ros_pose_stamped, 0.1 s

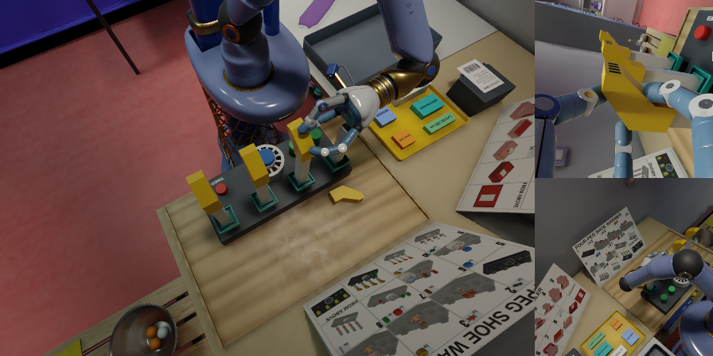R 436 -36 275, 0 -98 -19, 28 18 -94, 39, tips 0 -25 146, 26 15 146, -24 14 146. Base. Camera 657 -218 726, -37 14 -92, 48 88 -6
pose: {position: {x: 0.4363, y: -0.0358, z: 0.2752}, orientation: {x: 0.107, y: 0.763, z: -0.631, w: 0.090}}
gripper: {position: 0.0387}
thumb: {thumb_x: 0.0000, thumb_y: -0.0250, thumb_z: 0.1459}
index: {index_x: 0.0257, index_y: 0.0148, index_z: 0.1461}
middle: {middle_x: -0.0240, middle_y: 0.0136, middle_z: 0.1456}
base: {forward: 0.0000, left: 0.0000, turn_left: 0.000}

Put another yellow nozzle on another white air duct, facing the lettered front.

pose: {position: {x: 0.4372, y: -0.0362, z: 0.2688}, orientation: {x: 0.107, y: 0.767, z: -0.626, w: 0.089}}
gripper: {position: 0.0239}
thumb: {thumb_x: 0.0000, thumb_y: -0.0236, thumb_z: 0.1455}
index: {index_x: 0.0146, index_y: 0.0115, index_z: 0.1429}
middle: {middle_x: -0.0153, middle_y: 0.0128, middle_z: 0.1428}
base: {forward: 0.0001, left: 0.0000, turn_left: 0.000}
